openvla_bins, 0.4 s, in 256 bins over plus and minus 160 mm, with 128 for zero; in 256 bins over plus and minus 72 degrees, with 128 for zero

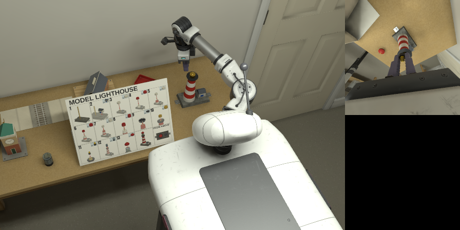R 60 -212 1831, 10 61 78, 9 -79 61, 15. Base. Camera 1548, 7 -60 -79

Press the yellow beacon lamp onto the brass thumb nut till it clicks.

151 136 139 130 116 112 15 128 128 128
